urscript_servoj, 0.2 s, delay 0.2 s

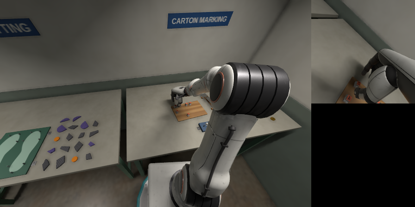R joints 13 14 120 50 27 -89, 616 -37 73, 1 0 -100, 94 35 1, 27, tips 21 33 177, 22 100 178, 9 62 105, -14 57 94, -30 55 84. Torso joints 463. Base. Camera 21 152 729, 67 -3 -74, -5 -100 0
servoj([0.2344, 0.2422, 2.0902, 0.8705, 0.4798, -1.5598])
rq_move(205)
set_thumb([0.021, 0.033, 0.177])
set_index([0.022, 0.100, 0.178])
set_middle([0.009, 0.062, 0.105])
set_ring([-0.014, 0.057, 0.094])
set_little([-0.030, 0.055, 0.084])
set_torso([0.463])
set_base([0.000, 0.000, 0.0000])

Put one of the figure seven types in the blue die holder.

servoj([0.2460, 0.2690, 2.0821, 0.9356, 0.4798, -1.6319])
rq_move(225)
set_thumb([0.021, 0.040, 0.177])
set_index([0.022, 0.092, 0.178])
set_middle([0.009, 0.061, 0.104])
set_ring([-0.014, 0.057, 0.093])
set_little([-0.030, 0.056, 0.084])
